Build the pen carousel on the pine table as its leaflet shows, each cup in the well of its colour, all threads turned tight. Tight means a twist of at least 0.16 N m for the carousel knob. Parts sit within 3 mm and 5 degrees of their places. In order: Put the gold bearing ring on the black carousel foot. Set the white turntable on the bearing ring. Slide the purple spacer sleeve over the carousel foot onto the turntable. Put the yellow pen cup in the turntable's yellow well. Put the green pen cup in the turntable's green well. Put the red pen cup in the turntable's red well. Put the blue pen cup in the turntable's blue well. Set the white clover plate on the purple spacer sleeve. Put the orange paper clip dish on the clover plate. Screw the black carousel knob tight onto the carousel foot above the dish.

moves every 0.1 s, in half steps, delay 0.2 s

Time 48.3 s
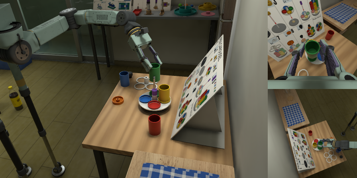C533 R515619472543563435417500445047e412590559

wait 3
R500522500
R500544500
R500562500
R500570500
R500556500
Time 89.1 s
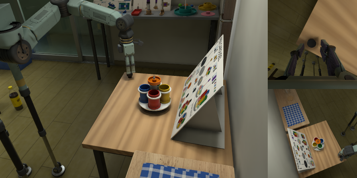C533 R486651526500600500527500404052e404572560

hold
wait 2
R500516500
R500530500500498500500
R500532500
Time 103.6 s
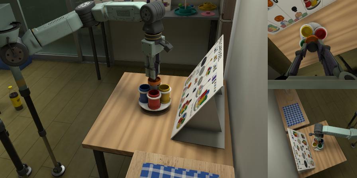C533 R515622460500600501418501442032e446575517

R500500500499604502500
R500500500499606502500
R500500500499606502500
R500500500499606502500
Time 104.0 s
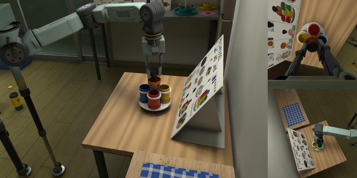C533 R515622460500600500402500519032e446577517

R500500500500604500500
R500500500500606500500
R500500500500608500500
R500500500500606500500
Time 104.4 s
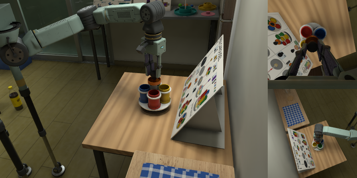C533 R515622460500600500445500584032e447579517

R500500500500604500500
R500500500500604500500
R500500500500582500500
R500500500500540500500
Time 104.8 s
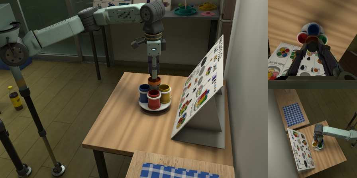C533 R515622460500600500523500597032e447581517

hold
hold
R500500500500500500510
R500500500500500500509
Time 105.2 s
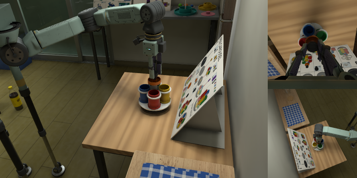C533 R515622460500600500549500587032e447581517

hold
hold
R500500500500492500500
R500500500500454500500
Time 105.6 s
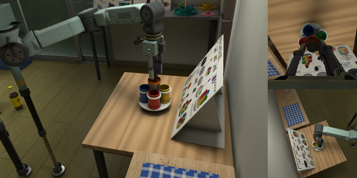C533 R515622460500600500549500587041e447581517

R500500500500416500500
R500500500500398500500
R502500501500396500500e500502500
R500500500500394500500
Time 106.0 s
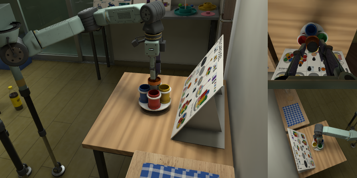C533 R515622460500600500507500600041e447580517

R500500500500396500500
R500500500500396500500
R499500502500394500500
R499500502500394500500
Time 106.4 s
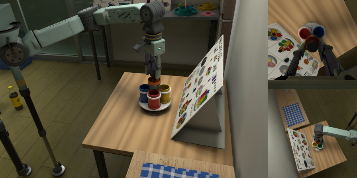C533 R515622460500600500426500567041e447579517

R500500500500396500500
R500500500500396500500
R500500500500394500500
R500500500500394500500
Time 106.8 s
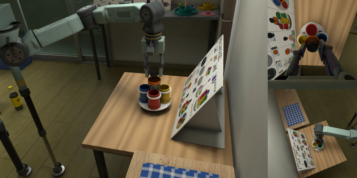C533 R515622460500600500400500503041e446577517

R500500500500398500500
R498500499500396500500
R498500499500394500500
R500500500500396500500
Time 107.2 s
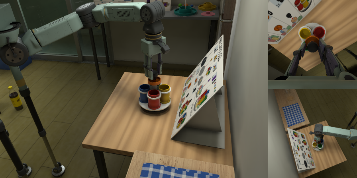C533 R515623460500600500429500430041e446575517

R500500500500396500500
R500498500500396500500
R500500500500396500500
R500500500500394500500
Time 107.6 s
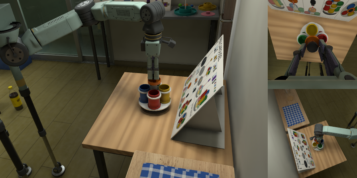C533 R515622460500600500511500401041e445572517

R500500500502396501500
R501500498500398500500
R501500498500394500500e499492498
R500500500500394500500
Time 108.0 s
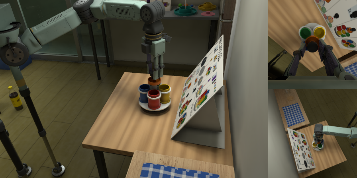C533 R515623460500600500579500439041e444569516

R500500500500402500500
R500498500500438500500
hold
R500500500500498500500
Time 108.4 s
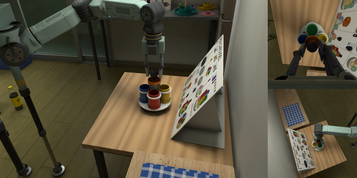C533 R515623460500600500600500499041e444567515

R500500500500500500481
hold
hold
hold
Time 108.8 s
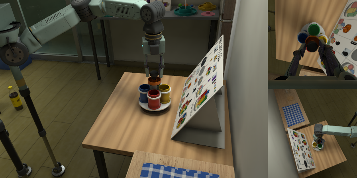C533 R515622460500600500600500502037e444567515

hold
hold
R500500500500508500500
R500500500500544500500
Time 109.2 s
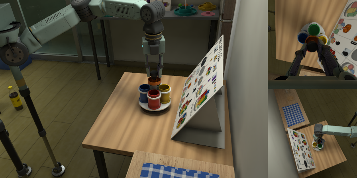C533 R515622460500600500600500502032e444567515

R500500500500584500500
R500500500500602500500
R500500500500606500500
R500500500500606500500
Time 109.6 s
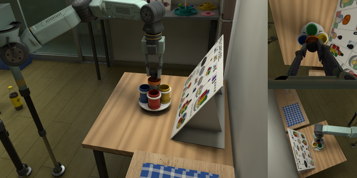C533 R515622460500600500592501460032e444569516

R502500501500608500500
R502500501499604502500
R502500501500604500500
R502500501498606499500
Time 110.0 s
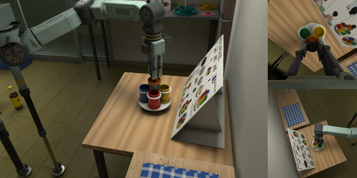C533 R515622460499600501525501403032e445572516

R502500501498604499500
R502500501500606500500
R502500501500604500500
R502500501500604500500
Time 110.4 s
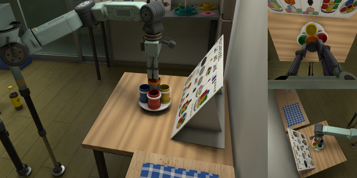C533 R515623460500600501456500410032e446574517

R502500501500604500500
R502500501498606499500
R502500501499606502500
R501500498500606500500
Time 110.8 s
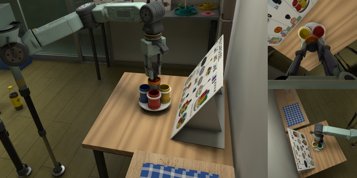C533 R515623460500600501405500469032e446577517

R501500498500606500500
R501500498499604502500
R500500500499606502500
R500500500500608500500
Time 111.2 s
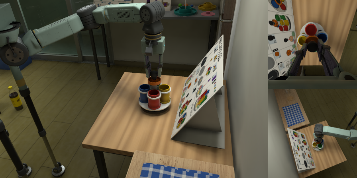C533 R515623460500600500417500555032e447578517

R500500500500604500500
R500500500499606502500
R500500500499606502500
R500500500500606500500
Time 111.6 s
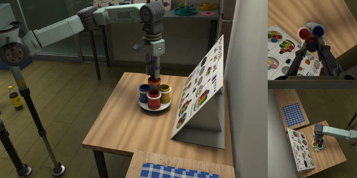C533 R515623460500600500473500596032e447580517

R500500500500600500500
R500500500500558500500
R500500500500520500500
R500500500500504500500
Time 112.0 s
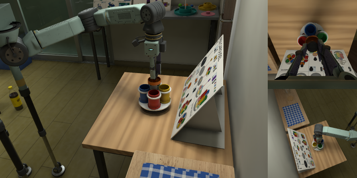C533 R515623460500600500545500589032e447581517

hold
R500500500500500500510
R500500500500500500509
hold
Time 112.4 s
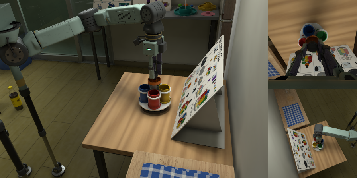C533 R515623460500600500548500588032e447581517

hold
R500500500500492500500
R500500500500456500500
R500500500500416500500
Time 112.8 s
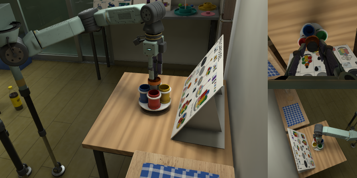C533 R515623460500600500546500589041e447581517

R500500500500400500500
R500500500500396500500e500498500
R500500500500394500500
R500500500500396500500
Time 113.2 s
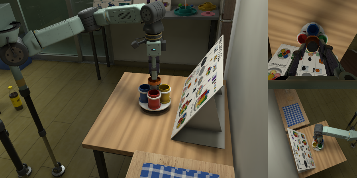C533 R515623460500600500476500597041e447580517

R499500502500392500500
R499500502500396500500
R499500502500394500500
R500500500500396500500
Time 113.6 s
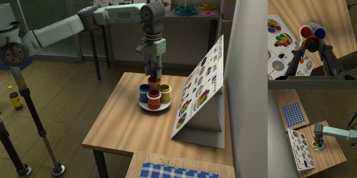C533 R515623460500600500419500559041e447578517

R500500500500394500500
R500500500500394500500e500498500
R500500500500394500500
R500500500500394500500
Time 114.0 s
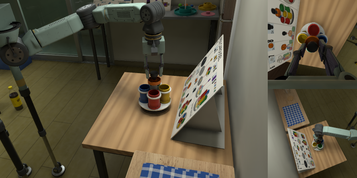C533 R515623460500600500401500484041e446577517

R500500500502394501500
R500500500502394501500
R498500499500392500500
R500500500501394498500
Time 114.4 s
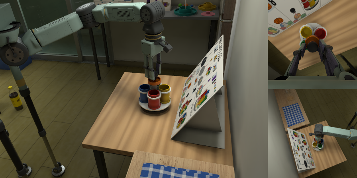C533 R515623460500600501444500417041e446575517

R500500500500394500500
R501498498500394500500
R500500500500394500500
R498500499500396500500
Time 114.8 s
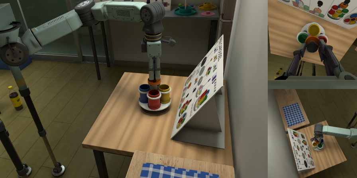C533 R515623460500600500521500402041e445572516

R500500500500394500500
R500500500500396500500
R500500500500396500500
R500500500500402500500
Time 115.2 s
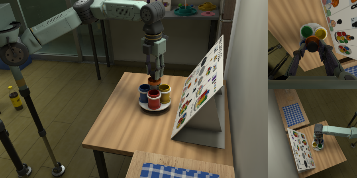C533 R515623460500600500585500447041e444569516

R500498500500440500500
R500500500500478500500
hold
R500500500500500500481
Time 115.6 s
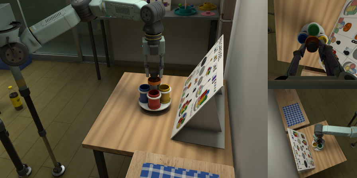C533 R515623460500600500600500502041e444567515

hold
hold
hold
hold
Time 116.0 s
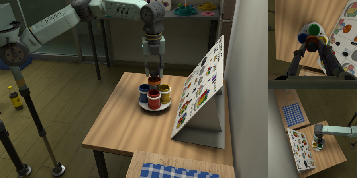C533 R515623460500600500600500503033e444567515

hold
R500500500500508500500
R500500500500546500500
R500500500500584500500
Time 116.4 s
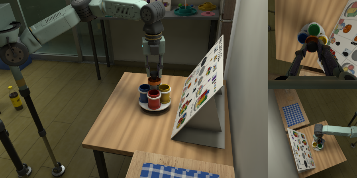C533 R515623460500600500600500501032e444567515

R500500500500600500500
R500500500500604500500
R500500500500608500500
R500500500500604500500
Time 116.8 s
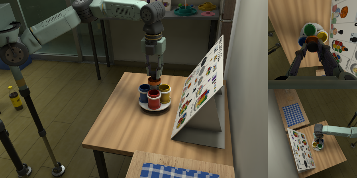C533 R515623460500600500582501442032e445570516

R500500500500606500500
R500500500500606500500
R502500501500608500500
R502500501500606500500
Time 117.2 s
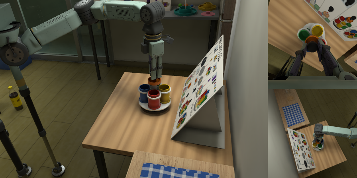C533 R515623460500600501515501401032e445573517

R502500501500606500500
R502500501500606500500
R502500501500606500500
R502500501500604500500
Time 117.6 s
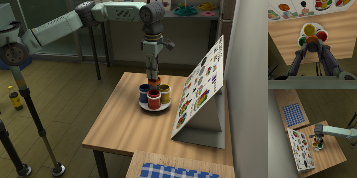C533 R515623460501600501439501421032e446575517

R502500501500606500500
R502500501500606500500
R502500501500604500500
R500500500500604500500
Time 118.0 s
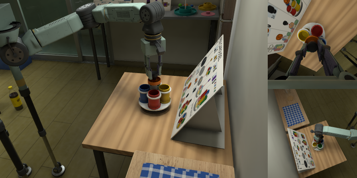C533 R515623460501600500400501499032e446577518

R501500498500606500500
R501500498500608500500
R500500500500606500500
R500500500500604500500
